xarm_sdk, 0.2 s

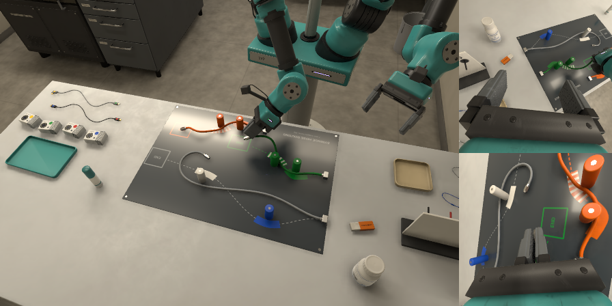R 687 39 75, 53 -48 -70, -83 -44 -33, 5. L 621 383 229, 73 -31 -60, -39 -92 -1, 94. Camera 1235 320 801, -49 -33 -80, -47 88 -8
right.set_servo_cartesian([687.0, 38.9, 74.6, -154.5, -39.6, -79.1])
right.set_gripper_position(46)
left.set_servo_cartesian([621.4, 383.2, 228.6, -179.4, -52.8, -23.7])
left.set_gripper_position(850)

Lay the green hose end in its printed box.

right.set_servo_cartesian([687.2, 18.7, 52.5, -158.2, -41.8, -83.7])
right.set_gripper_position(0)
left.set_servo_cartesian([621.4, 383.2, 228.7, -179.4, -52.8, -23.7])
